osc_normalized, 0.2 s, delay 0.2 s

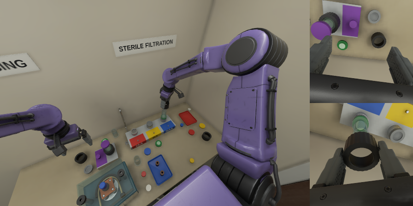R 523 -350 215, 9 5 -100, -48 88 0, 55. L 471 160 233, 0 0 -100, 7 100 0, 94. Base. Camera 122 -42 695, 63 -36 -69, -50 -87 0

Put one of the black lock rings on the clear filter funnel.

[0.012, 0.002, -0.116, 0.000, 0.000, 0.000, 0.04, 0.000, 0.000, 0.000, 0.000, 0.000, 0.000, -1.00, 0.000, 0.000, 0.000]
